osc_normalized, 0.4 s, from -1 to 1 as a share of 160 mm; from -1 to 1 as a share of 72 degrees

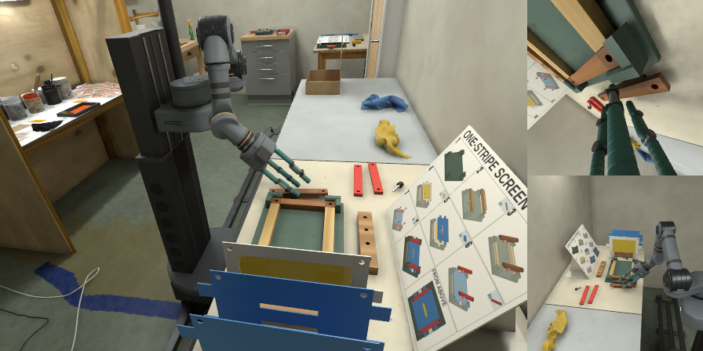R 480 -231 38, 71 7 -70, -70 -7 -71, 45. Base. Camera 586 -1038 572, -22 83 -52, 97 22 -7

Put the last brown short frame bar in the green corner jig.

[-0.003, -0.007, -0.038, -0.001, 0.000, 0.013, 0.29, 0.000, 0.000, 0.000]
